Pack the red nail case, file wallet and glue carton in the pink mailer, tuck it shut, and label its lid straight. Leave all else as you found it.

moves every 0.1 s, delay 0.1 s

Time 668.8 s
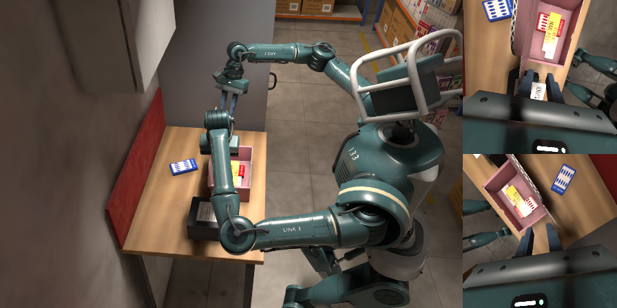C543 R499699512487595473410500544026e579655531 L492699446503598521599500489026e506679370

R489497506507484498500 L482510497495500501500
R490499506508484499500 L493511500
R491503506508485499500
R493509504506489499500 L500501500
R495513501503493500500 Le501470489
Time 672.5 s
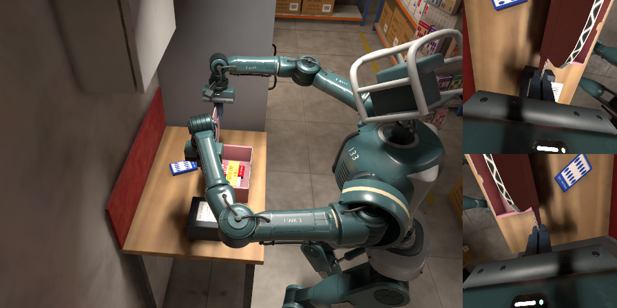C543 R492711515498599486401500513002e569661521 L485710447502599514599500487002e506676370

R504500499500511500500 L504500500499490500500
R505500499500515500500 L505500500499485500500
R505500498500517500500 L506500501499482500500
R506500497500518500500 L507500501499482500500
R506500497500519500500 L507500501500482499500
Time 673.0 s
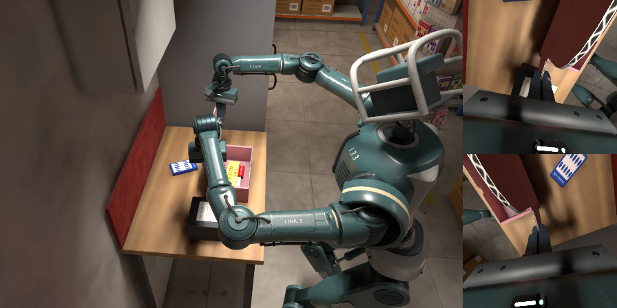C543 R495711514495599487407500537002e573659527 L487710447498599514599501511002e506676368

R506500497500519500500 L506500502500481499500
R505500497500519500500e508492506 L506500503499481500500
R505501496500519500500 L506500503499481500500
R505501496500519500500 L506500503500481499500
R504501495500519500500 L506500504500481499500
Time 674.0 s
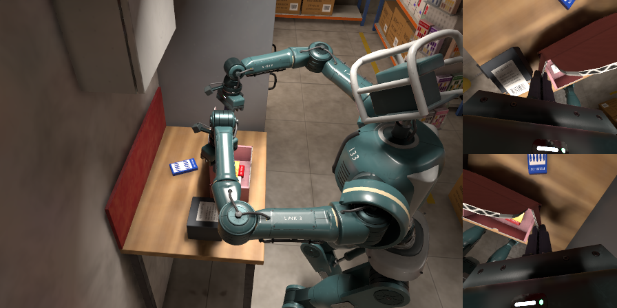C543 R500711510488599493452500588002e580653531 L493710450489599510570500571002e506675371

R502501495500519500500 L503500506500481499500
R501501494500519500500 L503500506499481499500
R501501494500519500500 L502501506500481499500
R501502494500518500500 L502501506500482500500
R501502494500518501500e501491496 L503501506500482501500
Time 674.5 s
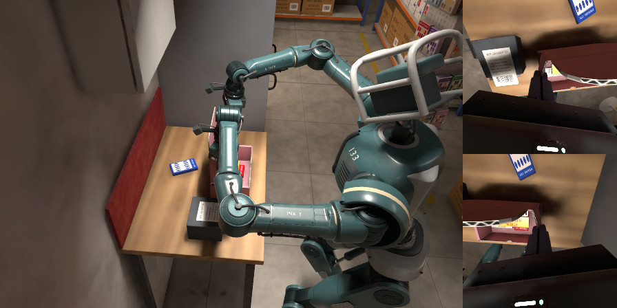C543 R501711506486599499489500599002e580650530 L495710453486599505537500593002e506674377

R502503494500519503500 L504502507501482502500
R504504494500518506500 L506503506502483505500
R505506495500516509500 L508505505502485508500
R508508497500512512500 L509507504503489512500
R510510499501508516500 L511509502503493515500
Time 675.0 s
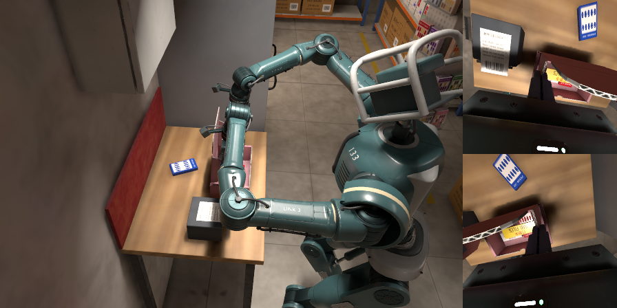C543 R503712502474597505521501598002e586645532 L498711456474597502506499600002e506673381

R511512500502504517500 L512511500503496517500
R510513501502502517500 L511512499502499517500
R510513501503501517500 L510513499502500517500e500499504
R509514501503501516500e512512514 L510514499503500517500e501491507
R508514501503500516500e510526518 L509515498503500517500e502493510
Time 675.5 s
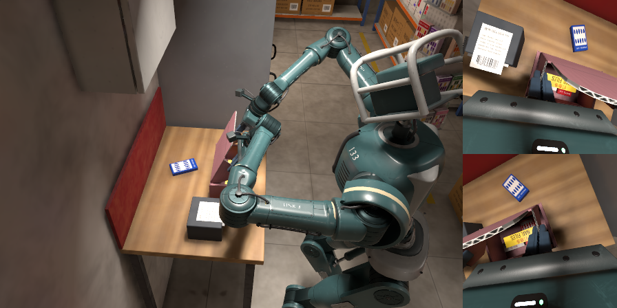C543 R509717501443581509524506597002e597645540 L504717456442582505503495600002e507671384

R507515502503500517500 L508515498502501517500e502494513
R505515502504500516500 L507516498501501516500e504491519
R504514502504500515500 L506516497501501515500e505492521
R503512502503500512500 L505513498501502512500e505495519
R502509502502500508500e502524507 L503510498500501508500e504497513
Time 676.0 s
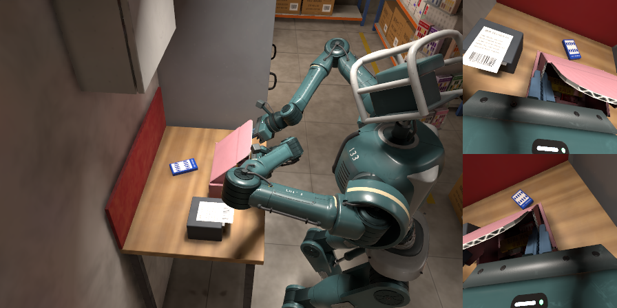C543 R513725500419558511519508598002e601661548 L508724455418557509506494600002e509667395

R500505502502501504500 L502506498501501503500e503499507
L501504499e501501501
hold
hold
L500500500500500500500
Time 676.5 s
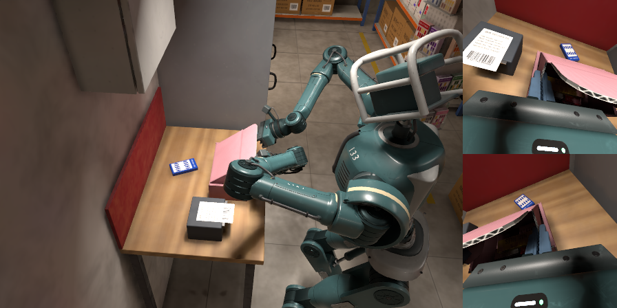C543 R514726500415552512518507598002e601665549 L508725455415552510508493599002e510666397

hold
hold
hold
L500500500500500500500
hold
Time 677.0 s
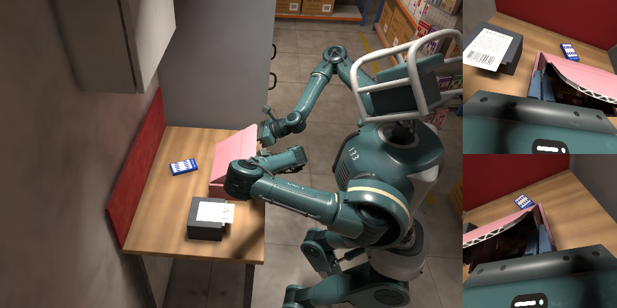C543 R514726500416552512518507598002e601665549 L508725455415552509507494600002e510666397

hold
hold
L500500500500500500518
hold
hold
hold
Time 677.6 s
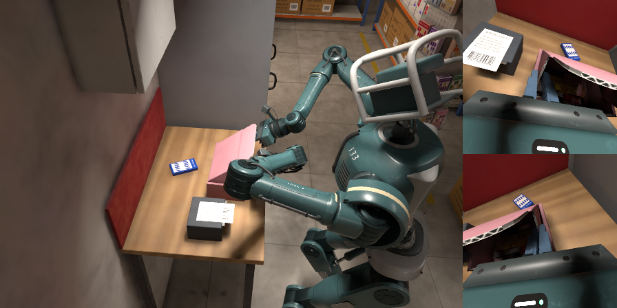C543 R514726501416553513519507598002e601665548 L508725455415552509507494600020e510666398

hold
L508496499501501499500e502492502
L520490496501501499540e508479511
L517494485501501495540e505473497
L501505469500502488540e494481461
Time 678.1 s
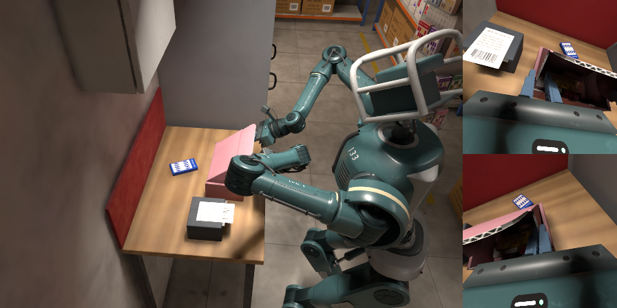C543 R514726501416553513519506598002e601665548 L514723453416553511508493599024e512659398

L482509463500502484540e489491434
L466507469501502485540e494496427
L456500484501502488540e501496440
L452492498500502492540
L453490513500501493540
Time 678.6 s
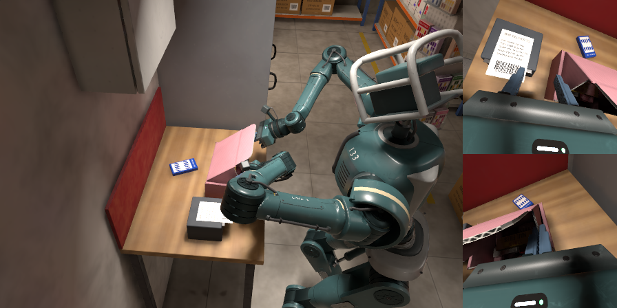C543 R513726501416553513519506598002e601665548 L498725440432572514510491599069e509655367

L457493525501501492537
L467499536501502489500e497503519
L481506545500503485500e497504534
L494511550500504483500
R500501501499500500518 L504515549500504483500
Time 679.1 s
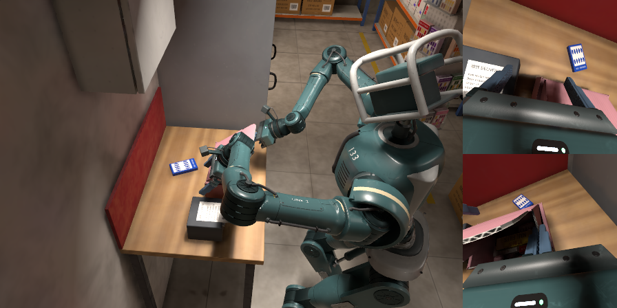C543 R513726501416553513519506598002e601665548 L481724458450585515511489599110e508659379

L506517539500503486500
R500500500 L505519526500501491500
R508495498 L502520514
R519488496500500500480 L501524508501501499500
R521487491500499495500e510484502 L501527506
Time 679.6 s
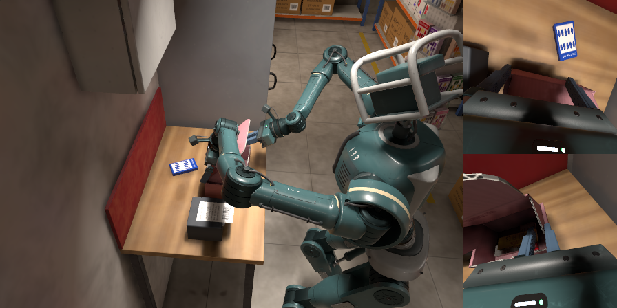C543 R515725501416553513519507598020e602665549 L482729472466593515512488599110e509664390

R516491485499497487500e500473493 L501526506503501498500
R510496481499497482500e492470489
R507497480498497481500e488470484
R506496480498496481500
R506495481499496480500 L500524506
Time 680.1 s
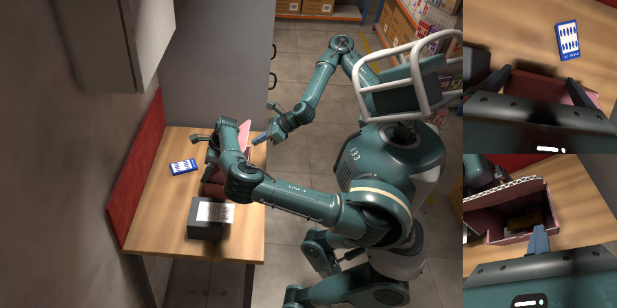C543 R525719491432573508516505599000e600649543 L482730472465593510512494599110e509664394

R507493482499497480500
R508490482499497481500
R509483484500497481500
R511473488500497482500
R503465492499497485500
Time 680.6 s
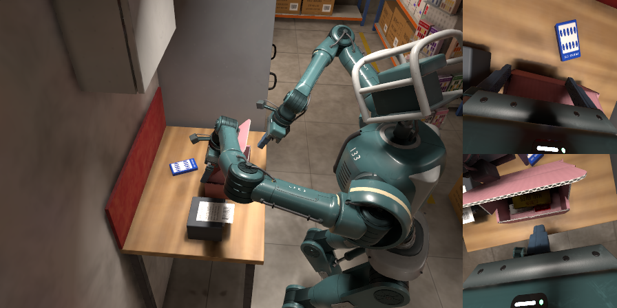C543 R530711480461592504511501599000e596639535 L482730472465593510512494599110e509664394

R488462497499498489500
R478469500500499493500
R475482501
R480493501
R489499502499500499500
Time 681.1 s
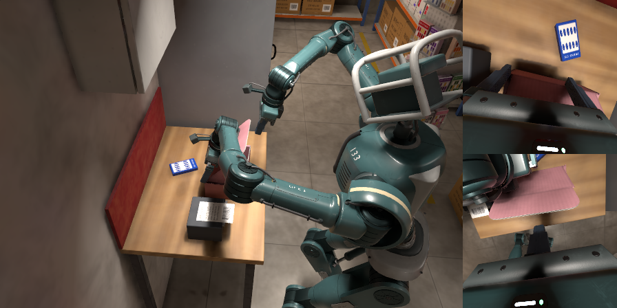C543 R524696479474596503508500600000e592636530 L482730472465593510512494599110e509664394

hold
hold
hold
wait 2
R496503502
R495504503
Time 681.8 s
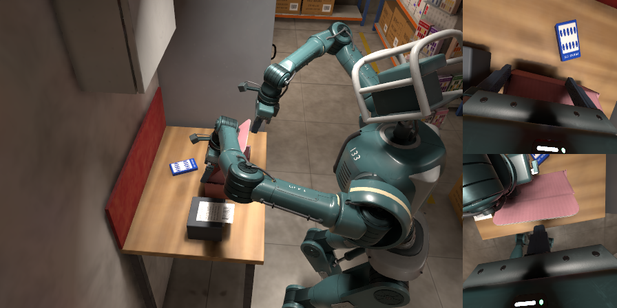C543 R522695479474597502508500600000e590636530 L482730472465593510512494599110e509664394

R495504503
hold
hold
hold
R493500501500503500500e499495494 L501520507510503497500
R490498500500506500500 L500517509511505497500
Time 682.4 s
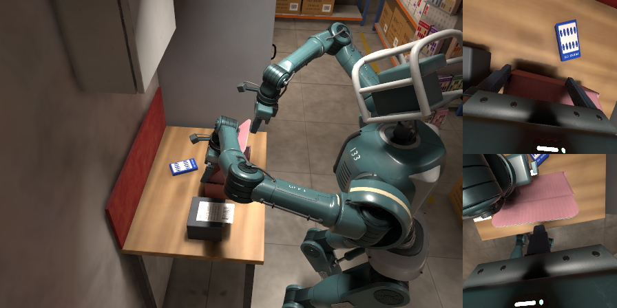C543 R521696480474597502508500600000e590636530 L482730472465593510512494599110e509664394

R489498499500506499500 L498519513513506497500
R491499501500505499500 L496523516513507497500
R494501502 L496530514
R496502502 L499538512509503497500
R497503502500500500500 L505543512
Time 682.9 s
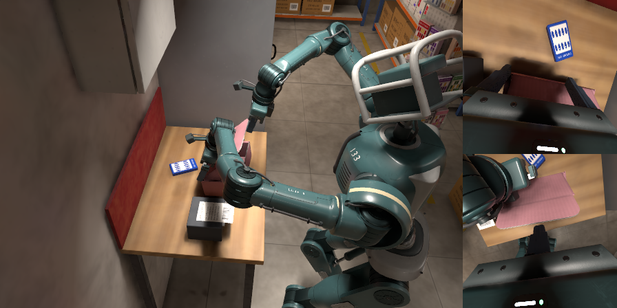C543 R518694479475597505517500598000e588634526 L479730475467593518520488597110e509667392

L511546512
R497502502 L499502501500500499500
L500501501
hold
R500498499500500500500
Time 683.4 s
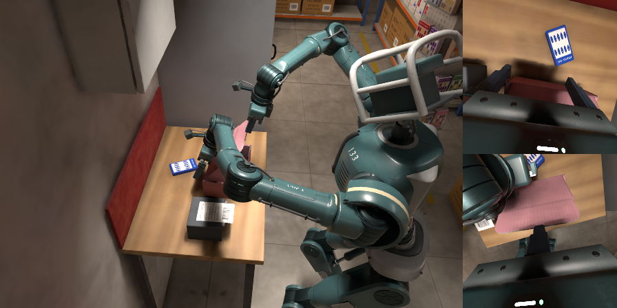C543 R517695480475597504517500598000e588635526 L477731476465593514522493597110e509667394

L501499500504499499500
L502503503503500499500
R500501500 L503506505503502498500
L504508506503502497500
L505508507502502498500
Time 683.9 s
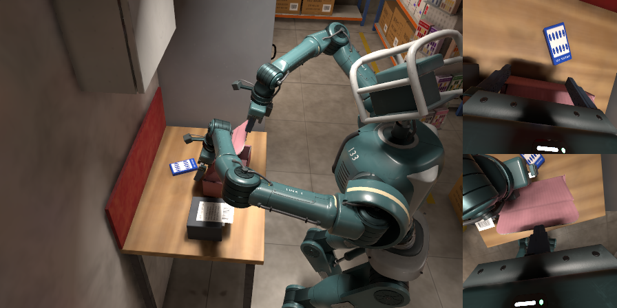C543 R517694480475597504517500598000e588634526 L478732477468593521522486596110e508668392

L505508505501502499500
L505508503
L504507501
L502504501501500500500
L500502500
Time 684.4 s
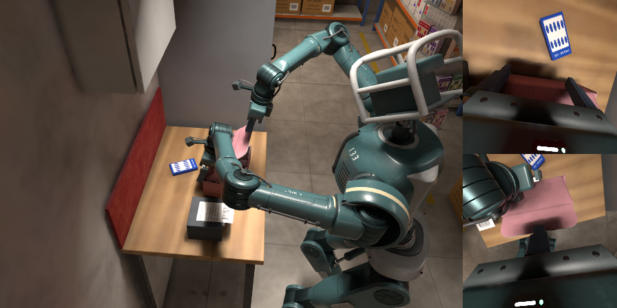C543 R517694480475597504517500598000e588634526 L480735479470593523524484596110e508670393

L500502500500500500500
hold
L500501500
R502505500500501501500
R507513499500502503500
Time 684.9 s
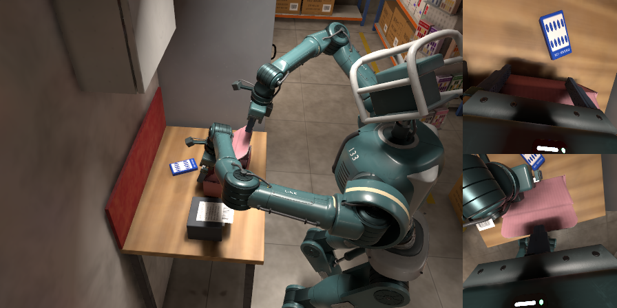C543 R517695480475597504517500598000e588634526 L480736479471593523524484596110e508670393

R510518498501503505500
R510518498502503507500
R510519499502502510500
R509521499502501512500
R507521499503500512500
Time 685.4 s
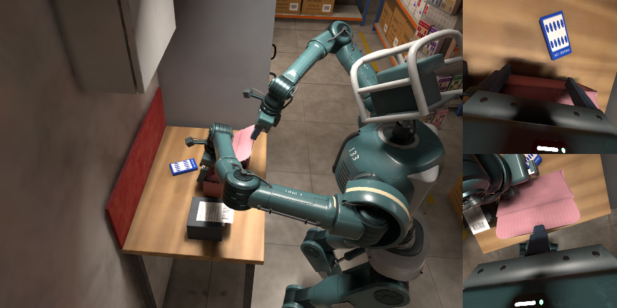C543 R523704479462592509522500598000e592634529 L480735479470593523524484596110e508670393

R505521498503500513500
R503522498502500513500
R500523499502500513500
R496523501502500513500e487508497
R492523501502500512500
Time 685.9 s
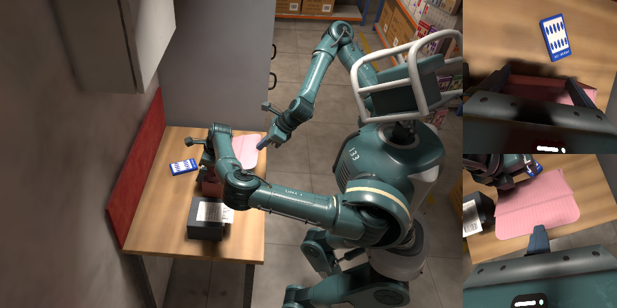C543 R527715478442580513521500598000e590636529 L479735478470592523524484596110e508670393

R488522501502500510500
R486521502501500508500
R484519503501500506500
R480515504e488513497
R478511505e491508496 L503503500499500502500
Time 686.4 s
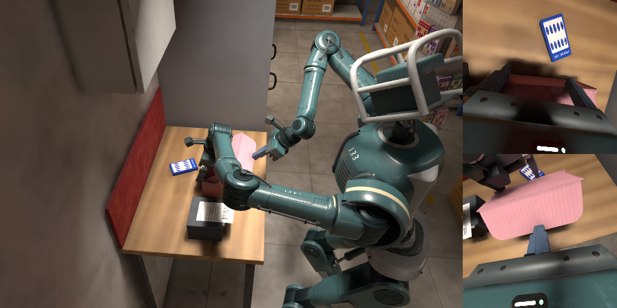C543 R522726478432571515521500598000e582644528 L479735478470592523524484596110e508670393

R478507505e494506497 L502503498498501506500
R483504504 L501502498499501510500
R490503503 L500502498500501513500
R496503501 L500501499501501515500
R500502500 L500501499501501514500
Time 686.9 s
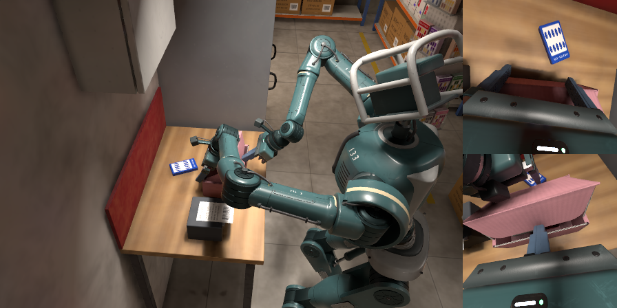C543 R515729480431571515521500598000e580646527 L479735478457587524526486596110e508668392

R501501500 L501501499501501513500
R502500500 L501501500501501512500
R503499500 L501502500501501511500
R505497500 L501502500501501509500
R504497500 L501503500500501506500
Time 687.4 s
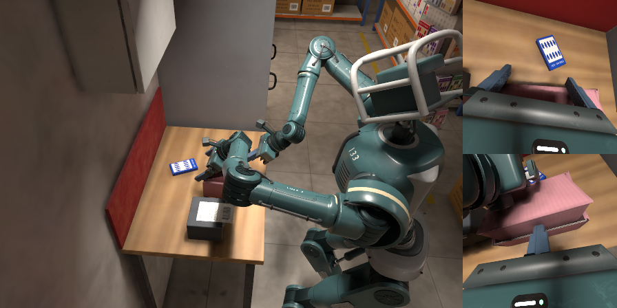C543 R517729480431571515521500598000e580647528 L478733478438573527529489595110e509667393

hold
R500500500
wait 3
R500500500
R502499499
hold
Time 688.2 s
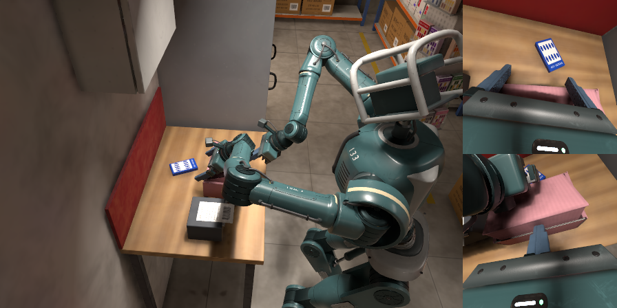C543 R518728479431571515521500598000e581646528 L479733478434570528529489595110e509667393

R501500499
hold
R500500500
hold
L501499498
L504489494498501500500e501487496
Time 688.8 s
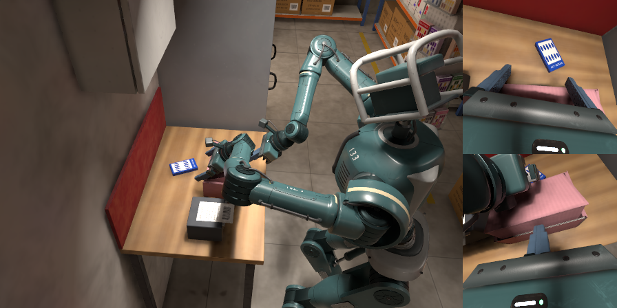C543 R518728479431571515521500598000e581646528 L479733478435570528530490595110e509666393

L506480488495503499460
L510480480490506497460
L513486473486508495460
L514489471485508496460
L515489470485508497460
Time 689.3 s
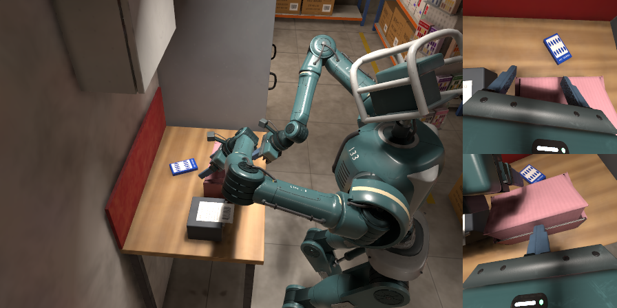C543 R518728479431571515521500598000e581646528 L484725468440577521538504592085e509658386

L516490468485508497460
R500496500499499500500 L517491466484508498462
R499487499499496499500 L518492464484508499500e507481485
R494480499500491498500e516483504 L519494465484508500500
R485479498500486496500e517481503 L519498468484508501500
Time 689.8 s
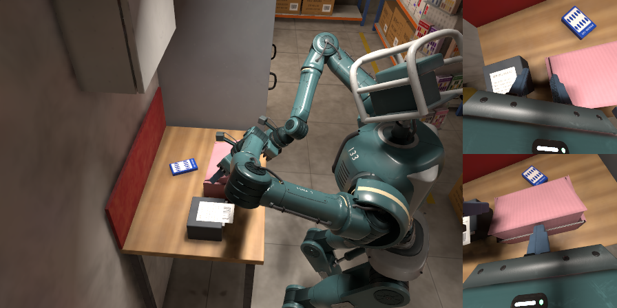C543 R517723479431572510514500599000e585642529 L494720447444583505553532578036e512646375

R479481498499483495500e515484501 L518502473485508501500
R480484498500482495500e512493505 L515504478485508502500
R487488498500482495500e509501508 L513505483484508503500
R494494497500482495500e507501507 L513506486484508504500
R499498497501481496500 L512506487485508505500
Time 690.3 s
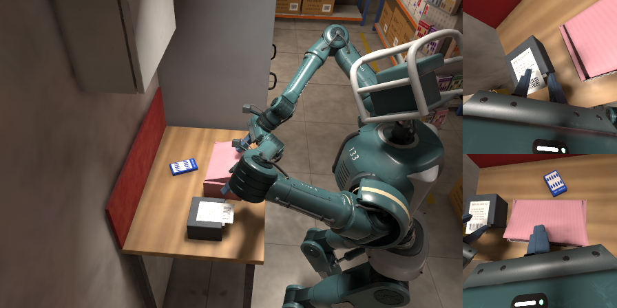C543 R509715478439578488482501598000e591638532 L502722435439579490562555556034e514642378

R501502498502481496500 L511506488486508506500
R501504499502481495500 L510506489486508507500
R501506499502481495500 L510506489486508508500
R502509499502482496500 L510506490487508508500
R502513500502485497500 L510506491488508509500
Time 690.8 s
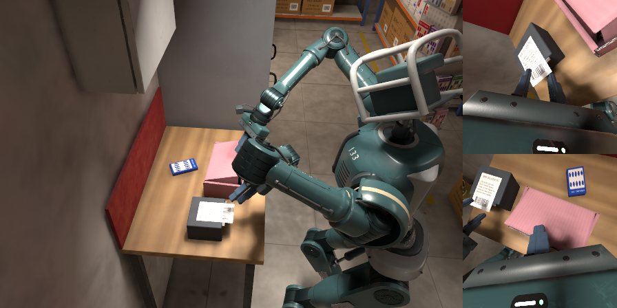C543 R509717477451583473452500588000e592642535 L507725429427566482559574532034e516641388

R502517500502490498500 L509506492488508510500
R503522499501495499500 L509506492488508510500
R503524499 L509506492489508510500
R502522500 L506506492490508511500
R501517500 L502507493492507510500
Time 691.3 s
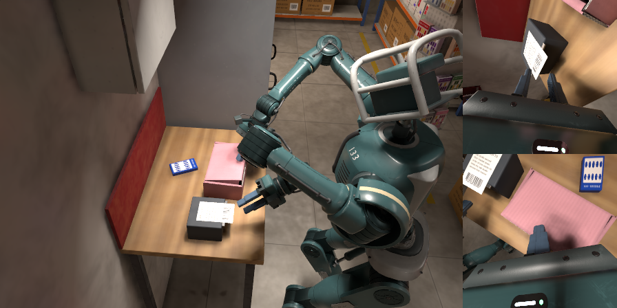C543 R511729477457585468441500581000e588651537 L512728424412544483544590504034e520646407

R500513500 L495508494494505507500
R500509500e497499497 L491507496497503504500
R500505500e497500497 L493503498499501502500
Re499500499
hold
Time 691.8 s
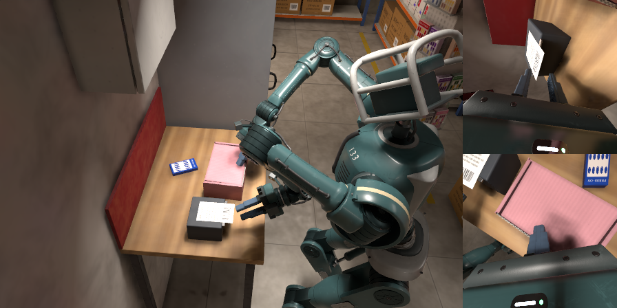C543 R511733477457585469441500581000e587652537 L510731422408536485537593497034e521650411

hold
R499490502 L493501502
R498479506 L487501504
R492475518 L486501503
R487478530 L488500502500500499485
R484480537 L492497501
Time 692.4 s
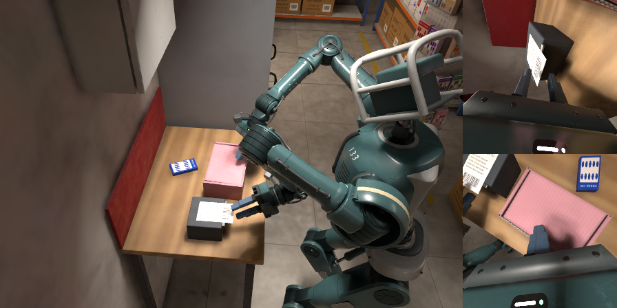C543 R509725481457585469441500581000e590651539 L505731423408536485537593497034e520649409

R483481539499501500500 L498495500500500500469
R483482538 L501496500
R485484535
R488487528
R491492519
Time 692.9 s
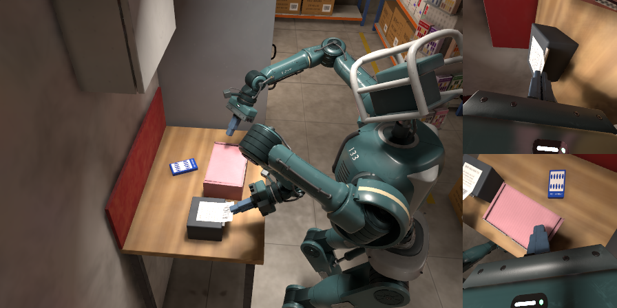C543 R501715502457585469442501582000e595656543 L503729424408536485537593497001e520647408

R495496510 L500502500
hold
hold
hold
L505490500e505489498
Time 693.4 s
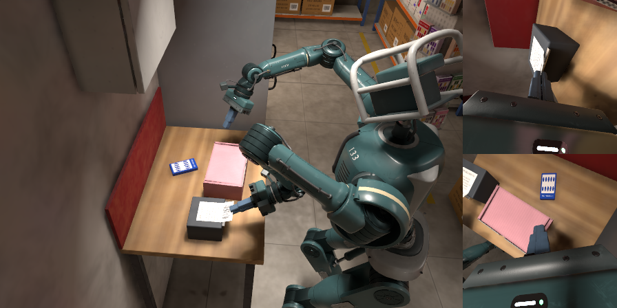C543 R499713508457585469443500582000e595656543 L503729424408536485537593496000e520647408

L510478501
L512472507
L507473516
L499478532500501499500
L494482546
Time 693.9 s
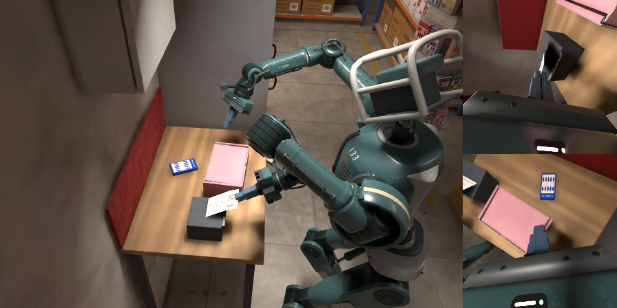C543 R498713507456585469443500582000e595656543 L507717429408537485538593496000e524638405

L494485552500502499500
L496488553
L498493554500502499500
L499498555500503499500
L499503554500503499500
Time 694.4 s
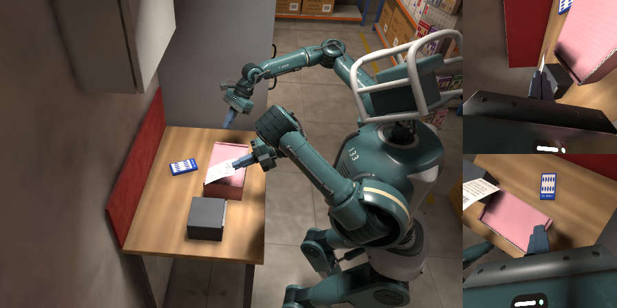C543 R498713507456585469443500582000e595656543 L506711461409539488539592495000e531640417

L499506551500502499500
L499507541
L499506529e502520514
L499503515500502500500e497513505
L499502504e498505501
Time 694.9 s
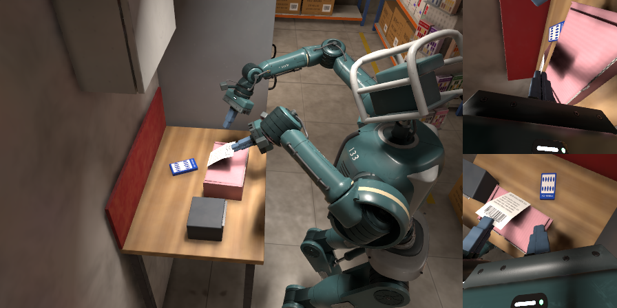C543 R498713508457585469443500582000e595656543 L506713480409540489540591494000e534649427

hold
hold
R496505491 L505506500
R492511481e487497491 L510512499501501500500
R489517471 L511515499
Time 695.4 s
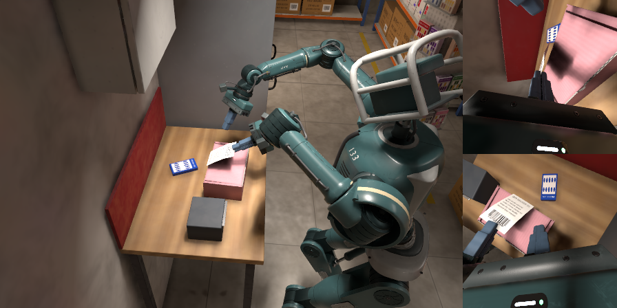C543 R497716503457585469443500582000e592656542 L508716480409540491540591494000e535651428

R488519466 L508515499e497514504
R487522464 L507516499e493519502
R487521465500501500500 L505515499e496516503
R489517471 L505513499e500511504
R493514480 L505512499
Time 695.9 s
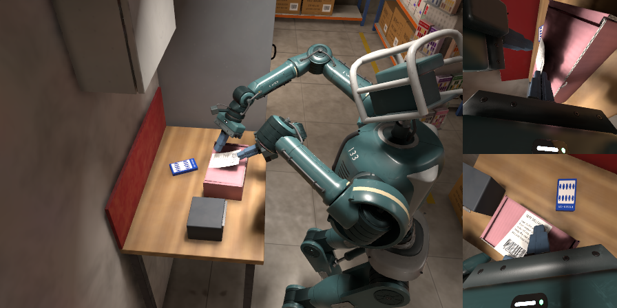C543 R490726485456585469443500582000e579657532 L511724480409540491540591494000e533658430

R496512490 L504512500
R498510496 L503510500
R500510499 L502506500
R500509500 L501502500
R500505500
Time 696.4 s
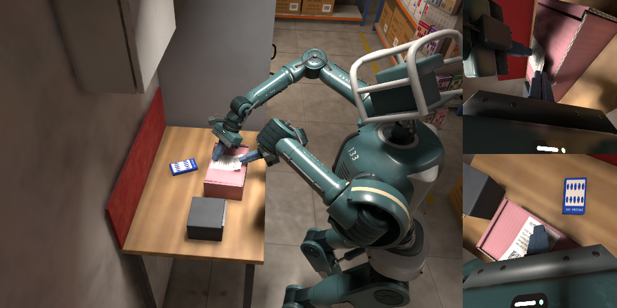C543 R489732482456584469443500582000e577660530 L513728479409540491540591494000e534661432

R500503500
hold
hold
L500499500500500500510
L502498500
L509498498
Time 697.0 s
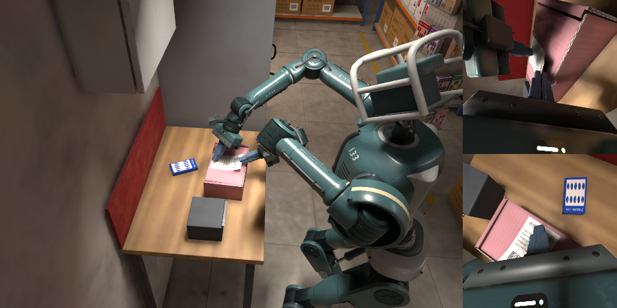C543 R489732482456584469443500582000e577660530 L513728479409540491540591494005e534661432

L517499495500500500521
L516496485
R500502500 L510494472
R501496500 L506492461
R505489499 L505491456
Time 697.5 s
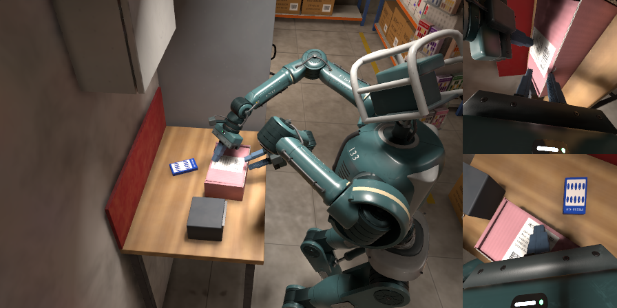C543 R489732482456584469443500582000e577660530 L519727472409539491540591494030e533658430

R517490497 L504492463
R528499496 L503494473e495488489
R522508498 L502497486e500491496
R509512499 Le502496500
R502511500
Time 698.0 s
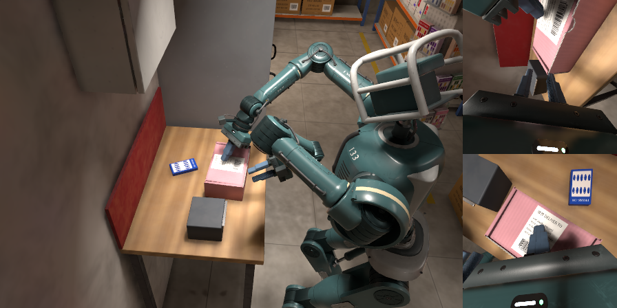C543 R498731480456584469443500582000e581655533 L521723455409540492540591494030e529651423

R500506500
R500505500501500499500
R501504500
R502497500
R506490499
